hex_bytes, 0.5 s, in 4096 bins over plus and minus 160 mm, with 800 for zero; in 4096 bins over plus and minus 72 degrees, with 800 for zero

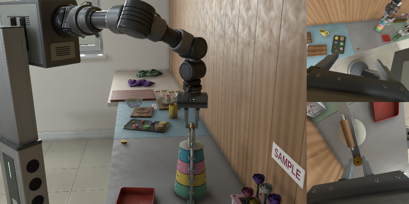R 135 420 1109, 0 100 0, -99 0 11, 25. L -325 127 1654, 53 78 -32, -43 -8 -90, 110. Base. Camera 659, 0 28 96, 100 2 0

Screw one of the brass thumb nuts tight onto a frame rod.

80C7FA8027F97FCE42FF2800800800800800800000800800800
